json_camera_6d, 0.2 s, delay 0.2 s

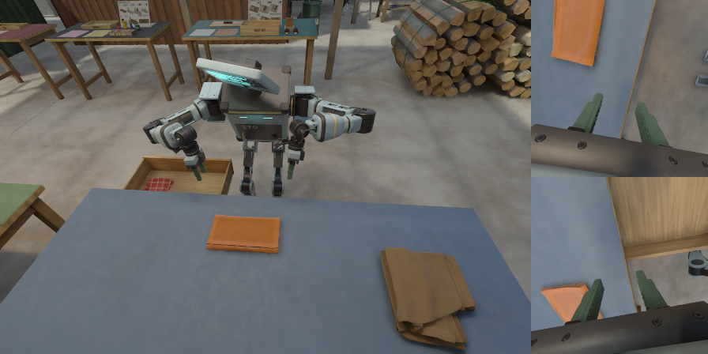R -304 -12 1143, 15 78 60, 10 -62 78, 50. L 110 -15 1093, -14 89 44, 11 -42 90, 50. Base. Camera 1736, -4 -69 -72
{"right": {"position": [-0.304, -0.012, 1.143], "rotation": [-0.984, 0.058, 0.169, 0.097, -0.620, 0.779], "gripper": 0.050}, "left": {"position": [0.110, -0.015, 1.093], "rotation": [-0.984, -0.176, 0.038, 0.111, -0.425, 0.899], "gripper": 0.050}, "base": [0.000, 0.000, 0.000]}

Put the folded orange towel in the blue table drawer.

{"right": {"position": [-0.258, 0.045, 1.109], "rotation": [-0.985, 0.049, 0.168, 0.095, -0.653, 0.751], "gripper": 0.059}, "left": {"position": [0.083, 0.038, 1.073], "rotation": [-0.988, -0.150, 0.039, 0.113, -0.530, 0.841], "gripper": 0.059}, "base": [0.000, 0.000, 0.000]}
